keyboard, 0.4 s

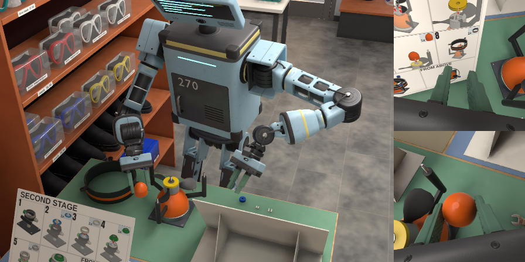R -211 1100 1275, 18 74 -65, -96 0 -27, 46. L 119 1058 1227, -48 74 -46, -70 -1 71, 24. Base. Camera 1259, 0 56 83, 100 1 0

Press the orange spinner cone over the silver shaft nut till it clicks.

R> d59 r38 w67 k1 q5 x10
